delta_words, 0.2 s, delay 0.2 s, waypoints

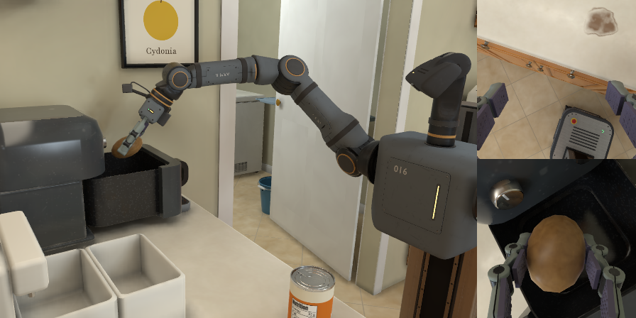R -289 289 1080, -57 81 -14, -6 13 99, 55. L 429 289 545, -31 84 -44, -82 0 58, 106. Camera 497, 1 28 96, 100 -3 0

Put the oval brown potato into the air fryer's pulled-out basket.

R left 5 away 4 cw 1 close 10 L right 1
